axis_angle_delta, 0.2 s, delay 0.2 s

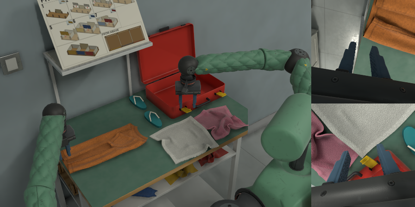R 719 -94 945, 0 0 -100, 56 83 0, 50. L 780 495 909, -1 -1 -100, 1 -100 0, 27. Camera -408 791 1978, 69 -43 -58, -55 -83 -3

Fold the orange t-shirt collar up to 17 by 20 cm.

right position: 0.1 -0.9 0.0; rotation: -0.01 0.01 1.00 15.2; gripper: 5.0
left position: 2.5 -1.2 -2.1; rotation: 0.00 -0.92 -0.40 0.2
